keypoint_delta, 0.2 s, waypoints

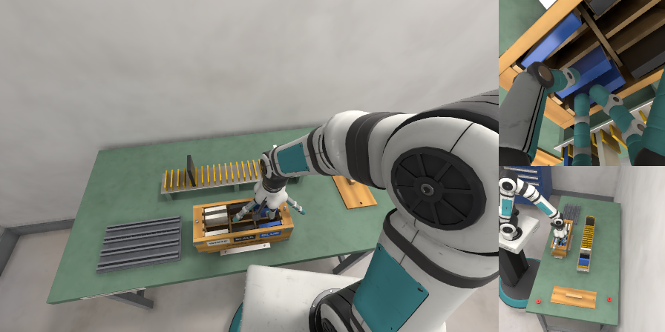R 61 684 357, -4 100 4, -14 -4 99, 18, tips 0 -17 147, 111 -36 131, 10 14 146, -9 14 146, -112 -36 130. Base. Camera 826, 0 79 62, 100 0 0

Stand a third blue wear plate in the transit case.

R500500503499500502501500494t500501500i502500498m499500500r500500500l500500500 B500500500
